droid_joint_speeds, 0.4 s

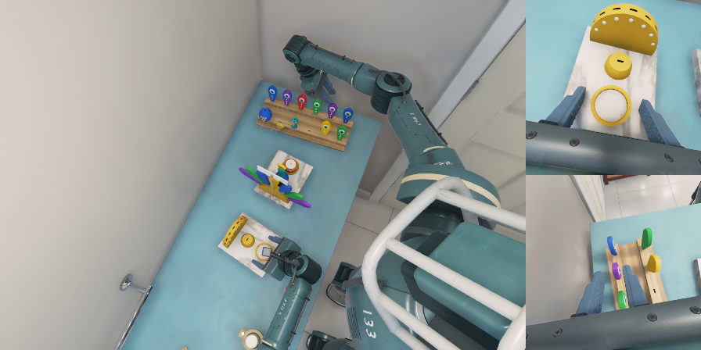R joints 60 56 -64 46 68 -114 -18, 378 -566 152, -58 -3 -81, -7 100 1, 28. L joints 37 12 -93 100 -5 -82 -95, 377 -48 32, 65 -11 -75, -17 -99 0, 77. Torso joints 489. Base. Camera 253 124 1163, 19 -32 -93, -91 -42 -4

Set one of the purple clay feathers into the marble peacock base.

[0.00, 0.00, 0.00, 0.00, 0.00, 0.00, 0.00, 0.75, 0.00, 0.00, 0.01, 0.01, 0.01, 0.00, 0.00, 0.74, -0.001, 0.000, 0.000, 0.000]
